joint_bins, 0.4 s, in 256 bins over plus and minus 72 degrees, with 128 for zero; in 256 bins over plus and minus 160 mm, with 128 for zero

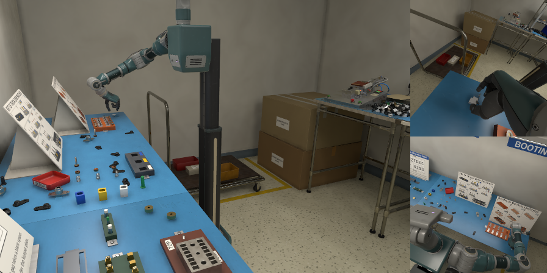R joints 38 65 -61 78 -114 108 20, 354 -507 952, -1 -34 -94, -100 3 0, 20, tips 15 22 125, 16 71 126, 7 43 74, -10 40 66, -22 39 59. Torso joints 880. Base. Camera 615 1511 1389, -39 -87 -30, -91 41 1

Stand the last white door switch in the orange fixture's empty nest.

127 127 127 127 127 126 127 53 128 128 128 128 128 128 128 128 128 128 128 128 128 128 128 128 128 128 128
